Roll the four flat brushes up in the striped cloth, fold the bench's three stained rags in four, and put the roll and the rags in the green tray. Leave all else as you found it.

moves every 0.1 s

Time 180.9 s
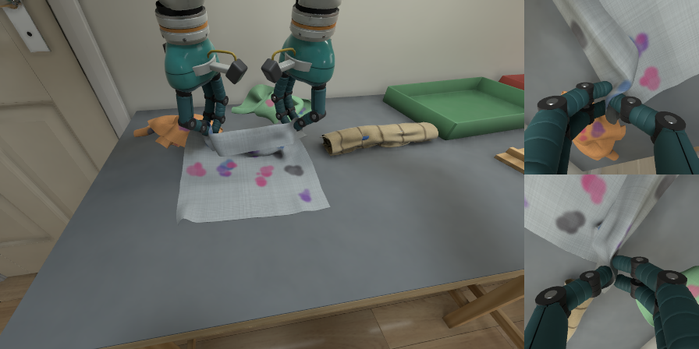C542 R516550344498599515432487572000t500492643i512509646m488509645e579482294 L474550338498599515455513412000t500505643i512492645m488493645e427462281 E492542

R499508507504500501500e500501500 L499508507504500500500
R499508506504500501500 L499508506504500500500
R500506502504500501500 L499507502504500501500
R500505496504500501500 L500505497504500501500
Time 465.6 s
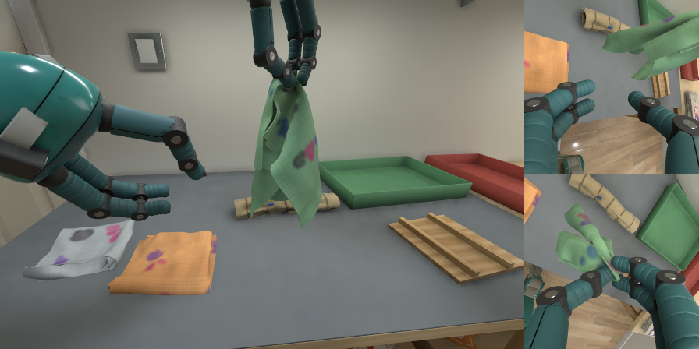C524 R510499330526593526564463567000t500494643i512507645m488507645e565449290 L476525302551567554580440498035t500527646i512474647m488474646e382450255 E496524

R500502502500506500500 L504501507515508506500e496523502
R500501502500506500500e496495499 L504501507514508506500e496523501
R501501502500506500500 L505500508515508506500e495527499
R501502503500506500500e496494499 L505502508515508506500e492540496
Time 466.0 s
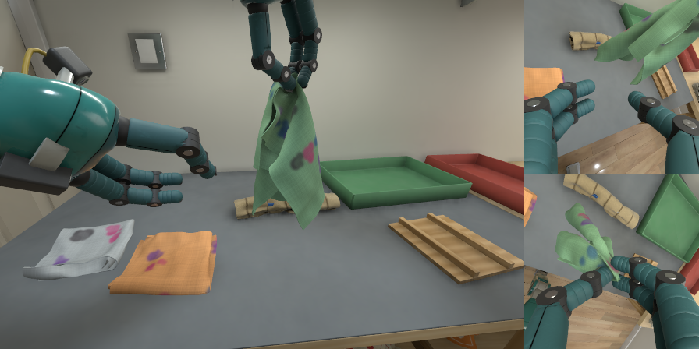C524 R510500331529593524570463561000t500494643i512507645m488507645e563447289 L479525305553558562583451475035t500527646i512474647m488474646e380461256 E496524

R501502503500507500500 L504502507515508505500e489551490
R500502502500507500500 L503502507514508506500e490557486
R500500502501506500500 L504500507515508506500e494557483
R501501502501506500500 L504501507515508506500e498556481
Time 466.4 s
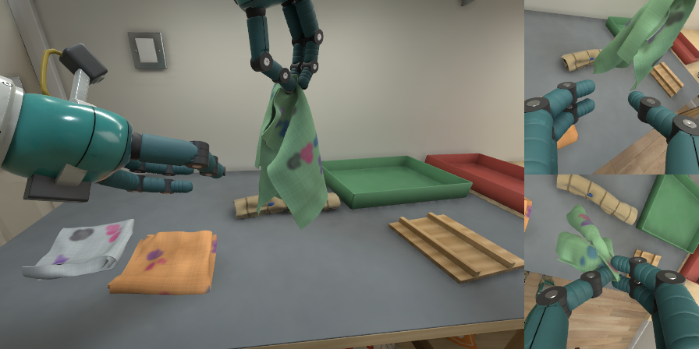C524 R510500332531593522576462553000t500494643i512507645m488507645e561446289 L481525308556549567583466456035t500527646i512474647m488474646e377483250 E496524

R501502503500506500500 L504502508515508506500e502554479
R501502503500506500500 L504502508516508506500e505549480
R501502502500506500500 L504502508516508506500e507542481
R501503502500506500500 L504502507515508506500e508536483
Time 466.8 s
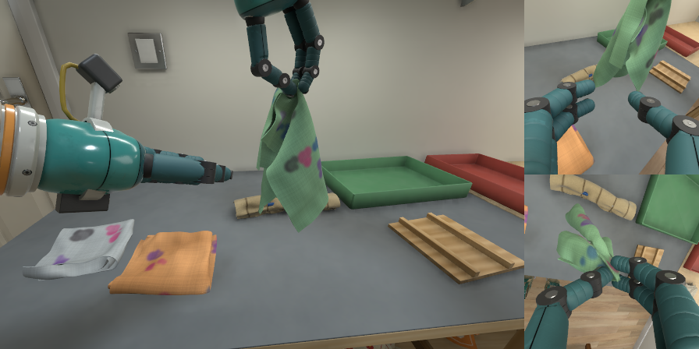C524 R511502333533593518581462546000t500494643i512507645m488507645e559447289 L483526312561539569578485440035t500527646i512474647m488474646e378504242 E496524

R500500503500507501500 L504500508515508506500e508529486
R500502502500506500500 L504502507514507505500e507523489
R501501501500504500500 L502501504509504503500e504513494
hold
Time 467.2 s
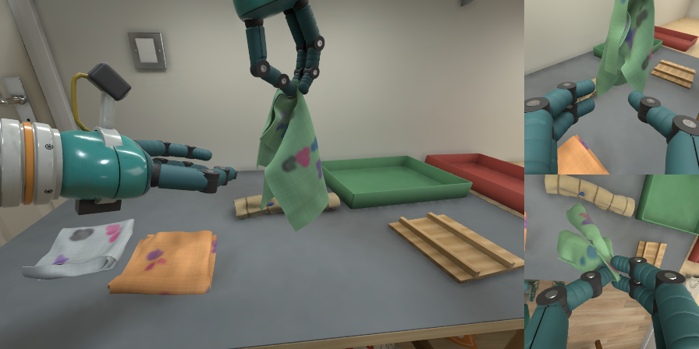C524 R511502334534593516584463540000t500494643i512507645m488507645e558448290 L484526314564531570574500432035t500527646i512474647m488474646e381513238 E496524

R500500501500500500500
R500500500
hold
R500500500
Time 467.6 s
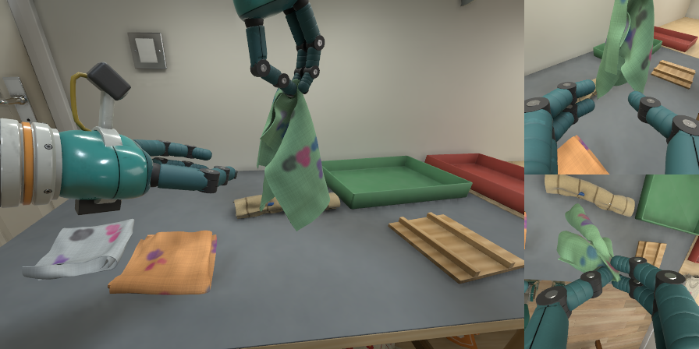C524 R511502334534593516584463540000t500494643i512507645m488507645e558448290 L484526314564531570574500432035t500527646i512474647m488474646e381513237 E496524

hold
hold
hold
hold
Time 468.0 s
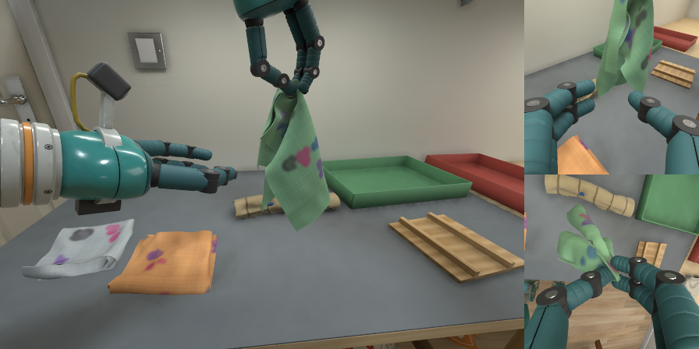C524 R511502334534593516584463540000t500494643i512507645m488507645e558448290 L484526314564531570574500432035t500527646i512474647m488474646e381513237 E496524

hold
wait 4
L506500505e508506504
L512500510e515513508
L514500512e518516508
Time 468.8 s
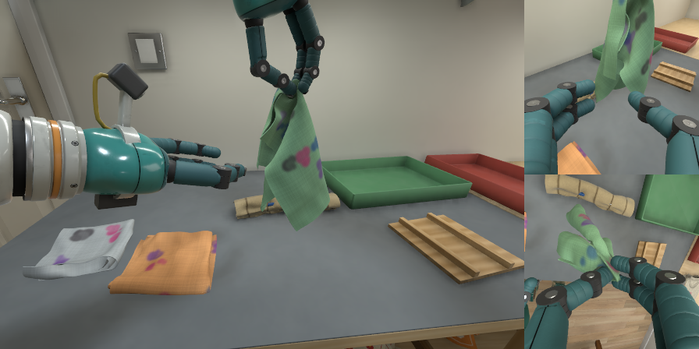C524 R511502334534593516584463540000t500494643i512507645m488507645e557448290 L488526317564531570574500432035t500527646i512474647m488474646e384516239 E496524

L514501512e519516507
L513500512e520515507
L513500511e519514507
L509501511e513508507
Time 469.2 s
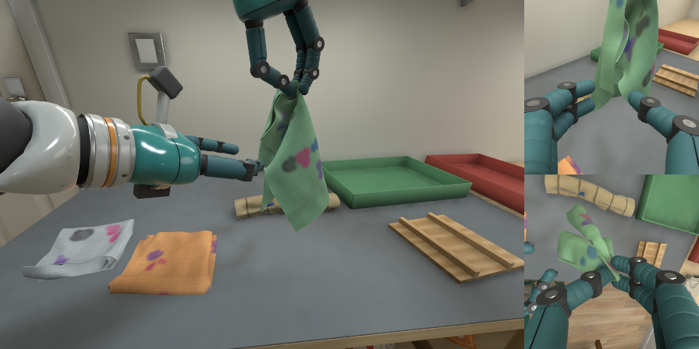C524 R511502334534593516584463540000t500494643i512507645m488507645e557448290 L493526322565531570573500432035t500527646i512474647m488474646e392523242 E496524

L504499510e507501507
L502499509
L503500509
L503500509
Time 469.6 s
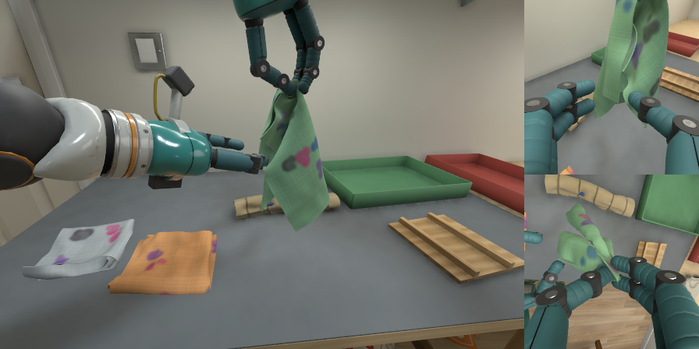C524 R511502334534593516584463540000t500494643i512507645m488507645e557448290 L495526326564531570574500432035t500527646i512474647m488474646e395523245 E496524

L502500510
L502500509
L501500508
L501500508
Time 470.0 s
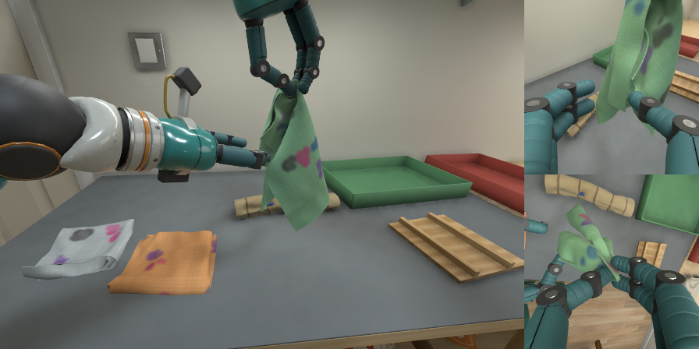C524 R511502334534593516584463540000t500494643i512507645m488507645e557448290 L495526330564531570574500432035t500527646i512474647m488474646e396522248 E496524

L501500508
L501500508
L500500507
L500500504
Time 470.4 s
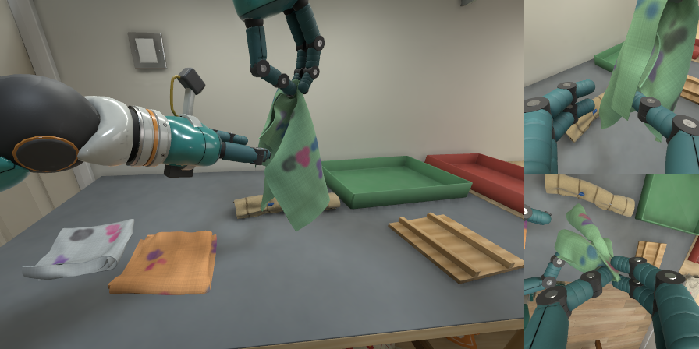C524 R511502334534593516584463540000t500494643i512507645m488507645e557448290 L496526333564531570574500432035t500527646i512474647m488474646e397520250 E496524

hold
hold
L501500499t500498500i500502500m500503500
L501500498t500495498i500503499
L501500498500499500500t500496500i500503500
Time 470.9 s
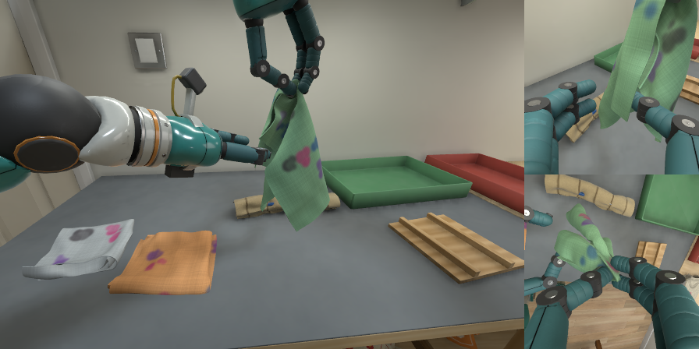C524 R511502334534593516584463540000t500494643i512507645m488507645e557448290 L496526333564531570574500432031t500524645i512476646m488476646e398521250 E496524

L501500498t500496499
L502500497t500491498i500507499m500506499
L501500497500499500500t500496500i500504500m500504500
L501500498t500497501i500504500m500504500
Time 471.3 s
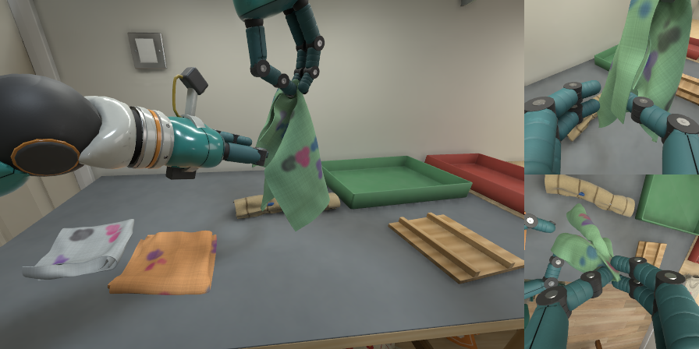C524 R511502334534593516584463540000t500494643i512507645m488507645e557448290 L497526332563531571575500433020t500518644i512481646m488480646e398522249 E496524

L501500498t500499502i500503501m500503501
L502500498t500497501i500504501m500504501
L502500498500499500500t500495500i500505500m500504500
L502500497t500495500i500506500m500505500
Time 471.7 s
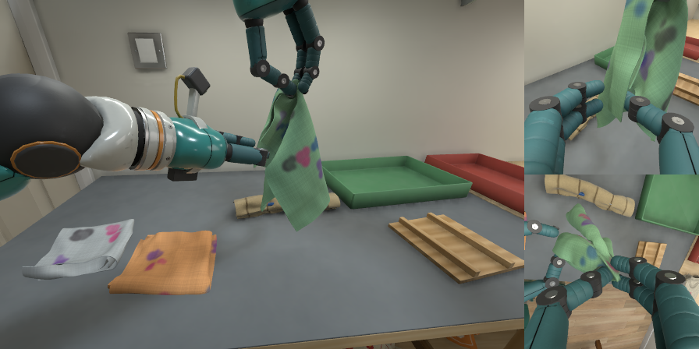C524 R511502334534593516584463540000t500494643i512507645m488507645e557448290 L497526331563531572575500434013t500515646i512485647m488484647e399523249 E496524

L501500497t500495500i500506500m500506500
L501500498500499500500t500495500i500505500
L501500498t500495500i500506500m500506500
Lt500495500i500506500m500506500
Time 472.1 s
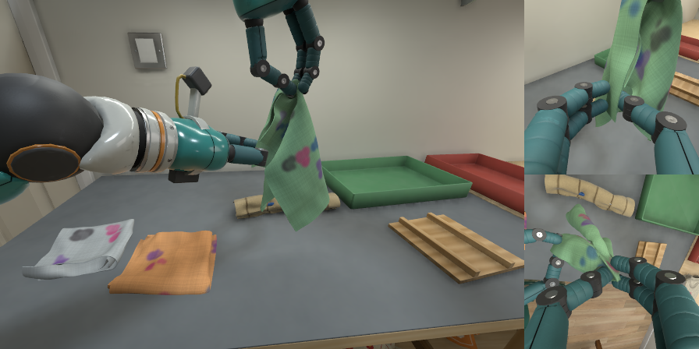C524 R511502334534593516584463540000t500494643i512507645m488507645e557448290 L498525330562531572576500435001t500509646i512491647m488490647e400525248 E496524

Lt500495500i500506500m500506500
Lt500495500i500506500m500506500
Lt500494499i500507499m500507499
Lt500498499m500508499
Lt500489495i500510496m500510496
Lt500481490i500516492m500515492
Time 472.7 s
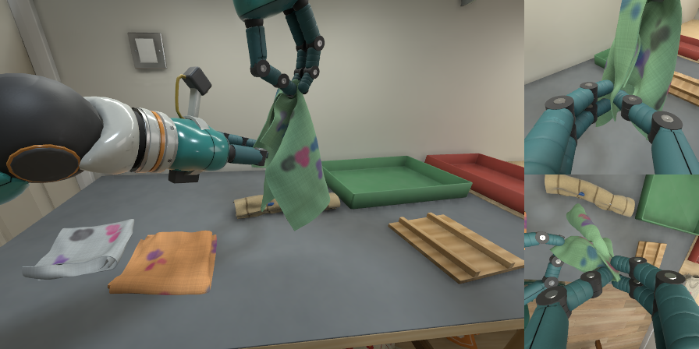C524 R511502334534593516584463540000t500494643i512507645m488507645e557448290 L498525330562531572576500435000t500509647i512494649m488494649e400525248 E496524

Lt500474485i500521489m500520489
Lt500475486m500519490
Li500519490
R502501501499499502500
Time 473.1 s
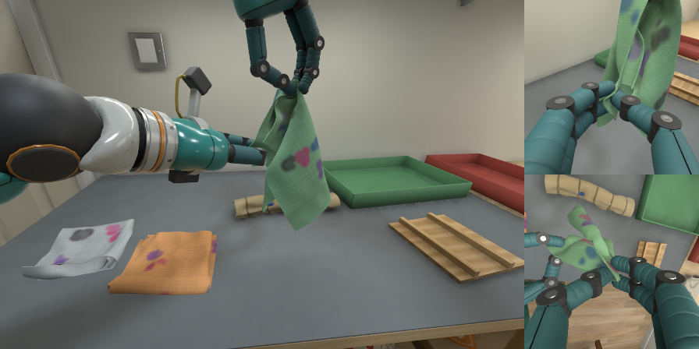C524 R511502334534593516584463540000t500494643i512507645m488507645e557448290 L498525330562531572576500435000t500506646i512496648m488494648e400525248 E496524

R505505503497498507500
R507508505495496511500
R508509505494496513500
R508508505494496513500
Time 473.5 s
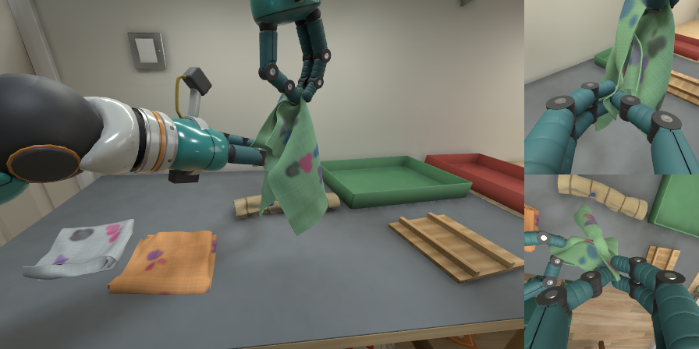C524 R513505335520597511586478546000t500494643i512507645m488507645e566451290 L498526330562531572576500435000t500506646i512496648m488494648e400525248 E496524

R508508505494496512500
R507509505494496512500
R508509506495496513500t500515492
R508509505495496513500
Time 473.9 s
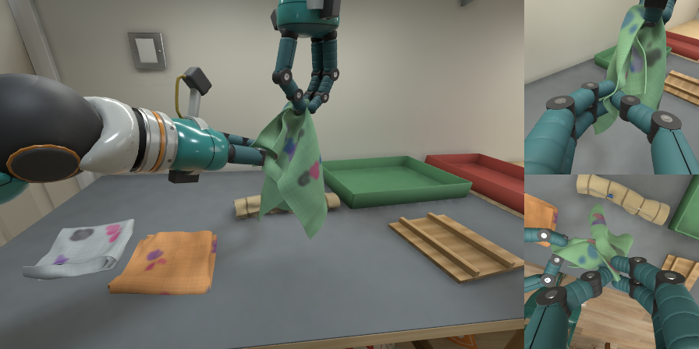C524 R516509338500600503585498552000t500494643i512507645m488507645e575456290 L498526330562531572576500435000t500506646i512496648m488494648e400525248 E496524

R508509505494496512500
R506507504495496510500t500513493i500489494m500489495
R504504503498498506500t500507497i500494497m500494498
R501501501499499503500t500495501i500504500m500504501
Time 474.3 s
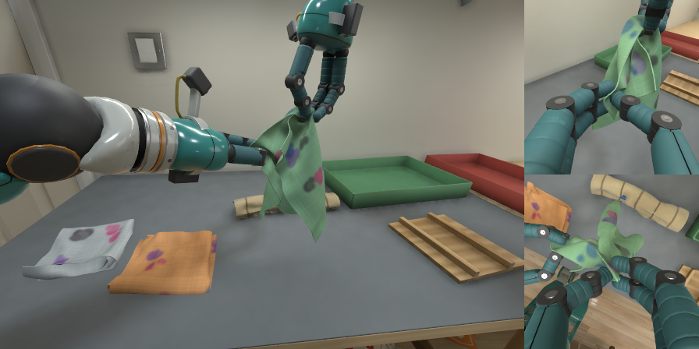C524 R519512339486599497582513556000t500494643i512507645m488507645e580461289 L498526330562531572576500435000t500506646i512496648m488494648e400525248 E496524

R500500500t500491503i500507502m500507502
R501500500500500501500t500487503i500511502m500511502
R501501500500501501500
R501501500500501502500t500492500i500508500m500508500
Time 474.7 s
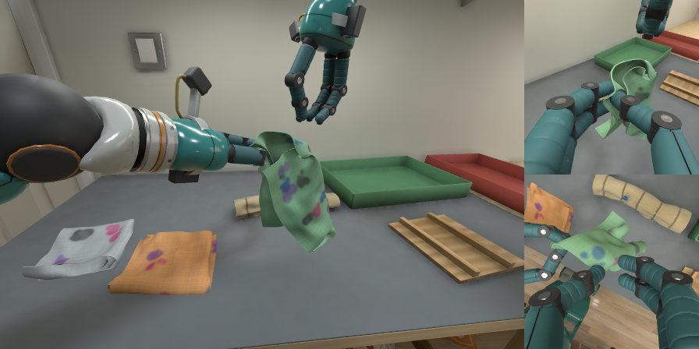C524 R519512339484599496581515556017t500483646i512516647m488516647e581462289 L498525330562531572576500435000t500506646i512496648m488494648e400525248 E496524

R501500500499500502500m500505500
R502500500t500495500i500505500m500506500
R501501500500500501500t500496500i500504500
R501501500500500502500t500494500i500506500m500506500
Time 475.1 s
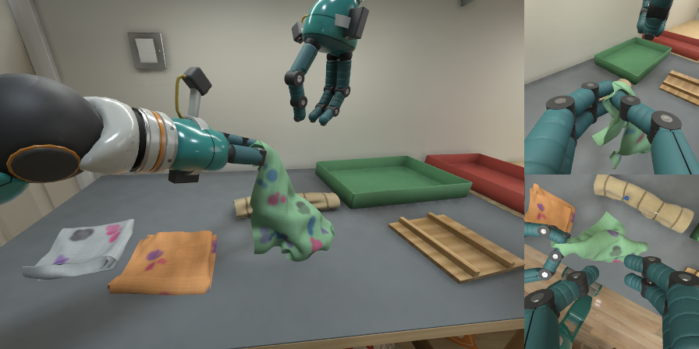C524 R519512339482598496581518556028t500477646i512522647m488522647e582462289 L498526330562531572576500435000t500506646i512496648m488494648e400525248 E496524

Rt500495500i500505500
R503501499502498502500 L500498499498500501500
R507502497506495504500m500502500 L499492498495500504500
R511503495509493506500e530502489 L499488497493500506500
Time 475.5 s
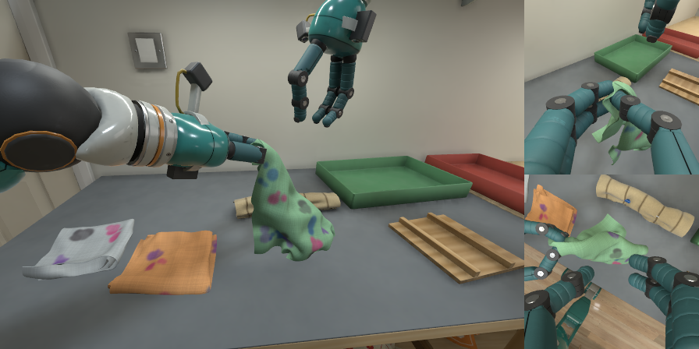C524 R521513339478598499578518559037t500472645i512527647m488526647e587464287 L497524330561535571576500435000t500506646i512496648m488494648e400522250 E496524

R512504494511492506500 L500487496492500507500
R512505494511492506500 L499487496492500507500
R511504494511492506500 L498486497492500506500
R512504495511492506500 L499487497492500506500
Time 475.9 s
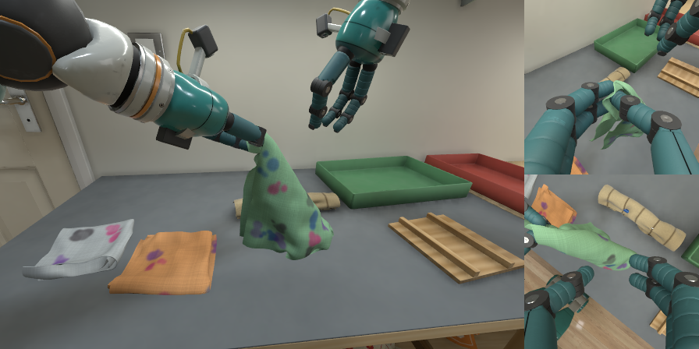C524 R526514337469594512569514571038t500472645i512527647m488527647e600466281 L497519328557549566576500435000t500506646i512496648m488494648e399513258 E496524

R512504494511492506500 L499487497492500507500
R512504494511492506500 L499487497492500507500
R511504494510492506500 L499486497492500507500
R511505495510492506500 L499487497492500507500
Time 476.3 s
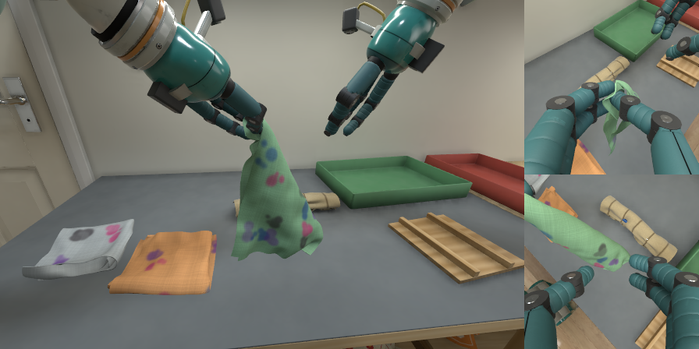C524 R531516334459588523559507581038t500472646i512527647m488527647e612469273 L496514326551562560576500435000t500506646i512496647m488494648e401503265 E496524

R512505495511492506500 L499487497492500506500
R509505493510493506500 L499487497491500507500
R502506490506495507500 L499484497491500508500
R497507488504497507500 L500482496490500508500
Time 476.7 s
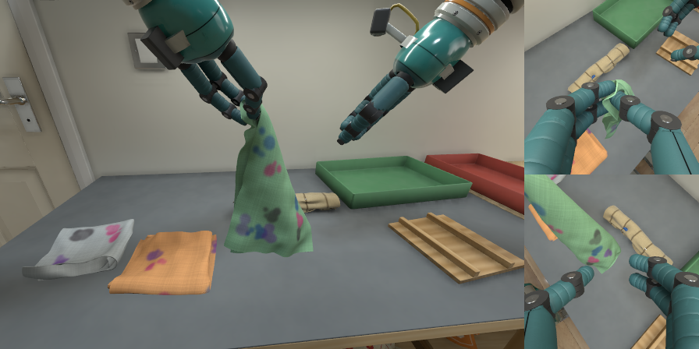C524 R534518331448580530550500587038t500472646i512527647m488527647e620472265 L495508325544574551576500435000t500506646i512496647m488494648e404493272 E496524

R495508488503497507500 L499483496490500508500
R495507488503497507500 L499483496490500508500
R495508487503497507500 L500482495490500508500
R495508487503497508500 L500482495490500509500
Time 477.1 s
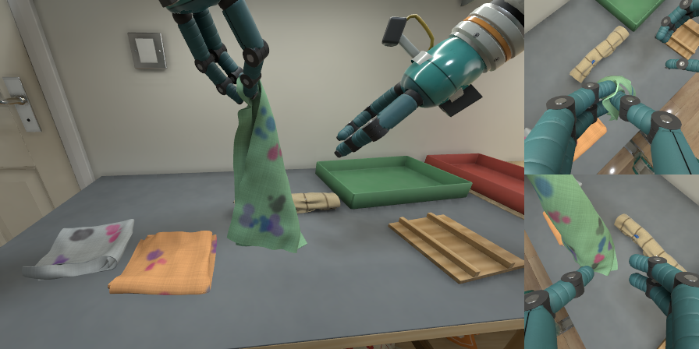C524 R531521326439573531546500589038t500472645i512527647m488527647e624475260 L495500322534586539576500435000t500506646i512496647m488494648e411482277 E496524

R495507488503497508500 L499483496490500509500
R495507488503497507500 L499483496490500508500
R495508487503497507500 L500482496490500508500
R495508487503498507500 L500483495490500509500e516469505
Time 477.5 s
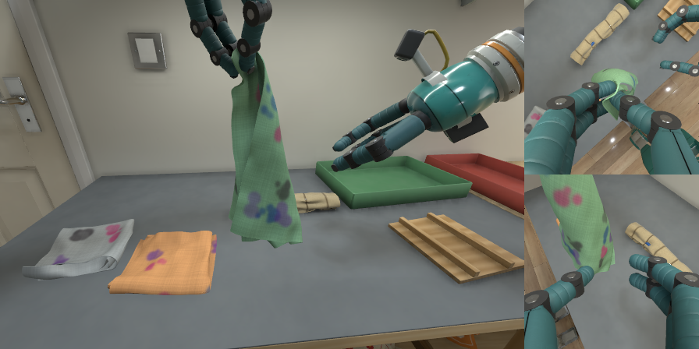C524 R529524321430564532542501591038t500472646i512527647m488527647e627479255 L494493320522594525576500435000t500506646i512496647m488494648e419471281 E496524

R496507487503498507500 L500483495490500509500e514465503
R496507488504497507500 L499482496490500508500e514466501
R495508488503497507500 L499483496490500508500e516468500
R495508488503497507500 L499483496491500508500e518469499
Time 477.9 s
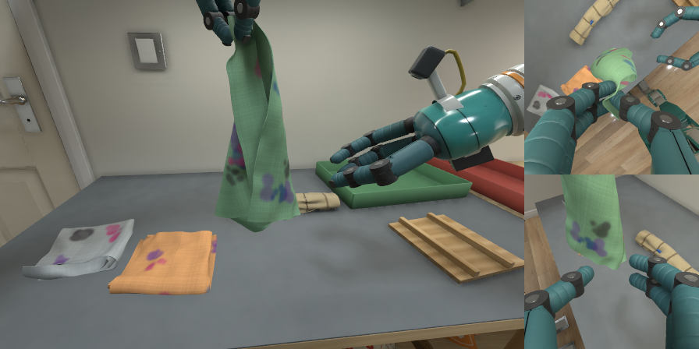C524 R527527315423555532539501592038t500472646i512527647m488527647e630483251 L493486318509599511576500435000t500506646i512496647m488494648e425456282 E496524

R495508488503497507500 L500483496490500508500e520471498
R496506490503498506500 L500486497492500507500e517477498
L500493498e509489498
Le502497499
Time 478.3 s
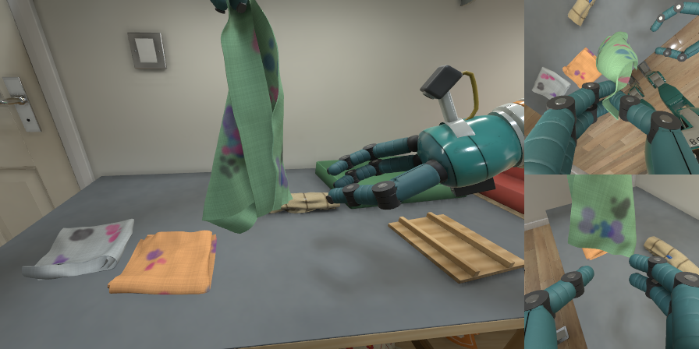C524 R525530311418547532536500593038t500472646i512527647m488527647e630487247 L493480317500600500576500435000t500506646i512496647m488494648e432447281 E496524

R499499500
hold
hold
hold
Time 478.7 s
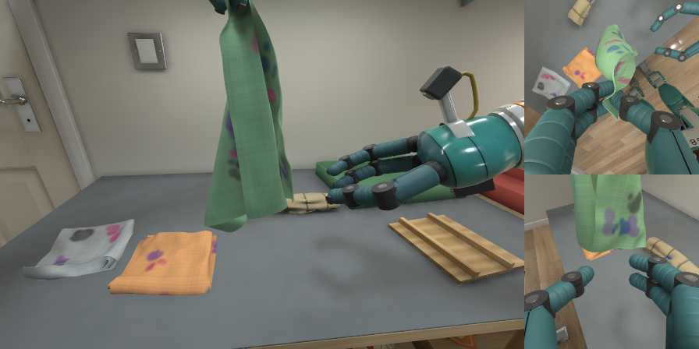C524 R525530311418547532536500593038t500472645i512527647m488527647e631488247 L493480316500600500576500435000t500506646i512496647m488494648e432447281 E496524

R499500501500500501500 L500499500500494500500e499494499
R498500503500500502500 L500500500500488500500e498489497
R498500504501500502500 L500500500500486500500e498487496
R498500504501501502500 L500499500500486500500e498486495
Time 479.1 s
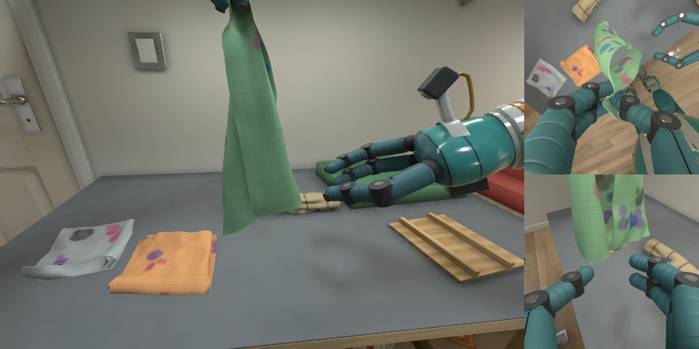C524 R524530312417545532536500593038t500472646i512527647m488527647e630489247 L493480316500600500585500447000t500506646i512497647m488494648e431443280 E496524

R498501503501501502500 L500500500500485500500e498486495
R498500503 L500500500500485499500e499487495
R498499503501501502500e499501501 L500500500500485499500
R498500503 L500499500500485500500
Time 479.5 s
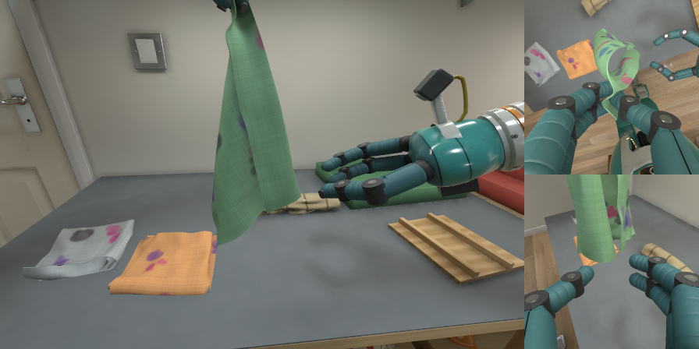C524 R523530314416542534537500593038t500472646i512527647m488527647e630491248 L493480316500600501594500467000t500506646i512497647m488494648e430438278 E496524

R498502503500501502500 L500502500499486500500
R498498504501500502500 L500499500500486500500
R498500503501500502500 L500499500500485500500
R498500503501501502500 L500499500500485500500
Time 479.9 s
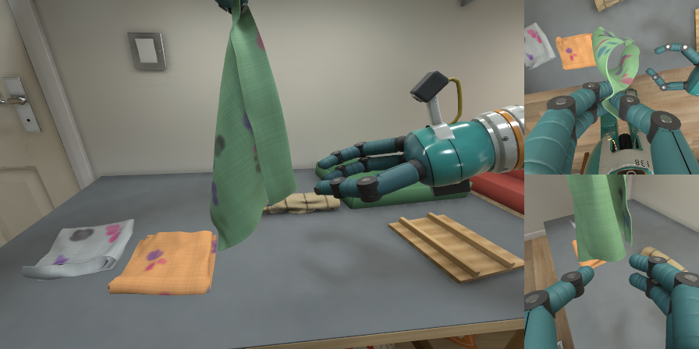C524 R522530315415540534537500593038t500472646i512527647m488527647e629493248 L493480316500600500599500489000t500506646i512497647m488494648e430437278 E496524

R498500504 L500500500500485500500
R498500504500501502500 L500500500500487500500
L500500500500492500500
hold
